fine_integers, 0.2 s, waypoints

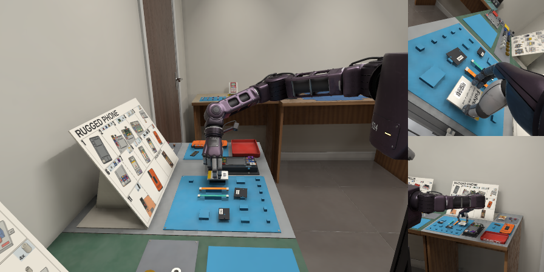R 533 -107 37, 1 0 -100, -9 100 0, 41, tips 12 13 105, 19 66 105, 5 68 105, -9 35 49, -18 35 44. Base. Camera 432 606 411, 18 -93 -32, -98 -18 -4
53286,-10698,3718,-1423,31331,38,4116,1243,1299,10466,1947,6569,10514,549,6782,10527,-858,3502,4903,-1839,3469,4433,0,0,0

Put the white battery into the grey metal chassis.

52284,-12905,5656,-1406,31328,48,2636,1346,2435,10327,1898,6169,10467,537,6057,10387,-857,3598,4717,-1812,3478,4418,-16,-8,0
